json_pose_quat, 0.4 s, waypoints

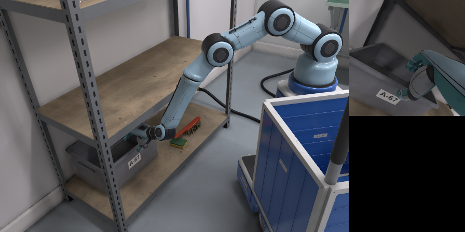R 379 831 338, 31 32 -89, 63 64 45, 72, tips 18 11 148, 25 101 149, 5 101 149, -15 102 145, -33 103 130. Camera -887 739 1344, 82 -9 -56, -14 -99 -5
{"arm": {"position": [0.379, 0.831, 0.338], "rotation": [0.086, 0.369, 0.901, 0.212], "gripper": 0.072, "thumb": [0.018, 0.011, 0.148], "index": [0.025, 0.101, 0.149], "middle": [0.005, 0.101, 0.149], "ring": [-0.015, 0.102, 0.145], "little": [-0.033, 0.103, 0.130]}}

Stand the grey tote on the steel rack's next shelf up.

{"arm": {"position": [0.383, 0.837, 0.276], "rotation": [0.071, 0.369, 0.911, 0.172], "gripper": 0.047, "thumb": [0.018, 0.025, 0.148], "index": [0.025, 0.087, 0.149], "middle": [0.005, 0.086, 0.149], "ring": [-0.015, 0.087, 0.145], "little": [-0.033, 0.088, 0.130]}}
